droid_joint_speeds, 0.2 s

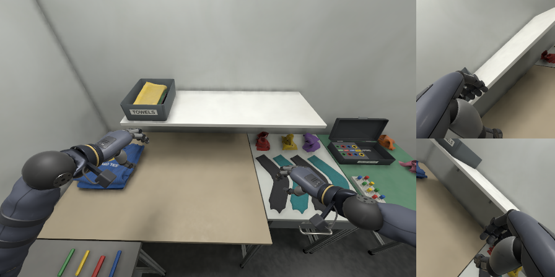R joints 18 88 -53 133 -10 -23 84, 441 -266 351, 38 17 -91, 83 38 42, 26, tips 15 26 125, 21 67 125, 4 67 125, -13 68 121, -28 70 109. L joints 10 44 0 139 43 -71 18, 480 221 472, 41 -16 -90, -84 33 -44, 70, tips 15 -4 125, 21 -89 125, 4 -89 125, -13 -90 122, -28 -91 108. Torso joints 938. Base. Head 0 43. Camera 135 0 855, 73 0 -68, 0 -100 0

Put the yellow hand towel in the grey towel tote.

[0.02, -0.03, 0.00, -0.02, 0.07, 0.01, -0.07, 0.72, 0.000, 0.000, 0.000, 0.000, 0.000, 0.000, 0.000, 0.000, 0.000, 0.000, 0.000, 0.000, 0.000, 0.000, 0.000, 0.02, -0.01, -0.02, -0.03, 0.00, 0.00, -0.01, 0.27, 0.000, 0.000, 0.000, 0.000, 0.000, 0.000, 0.000, 0.000, 0.000, 0.000, 0.000, 0.000, 0.000, 0.000, 0.000, 0.000, 0.000, 0.000, 0.00, 0.00, 0.00]
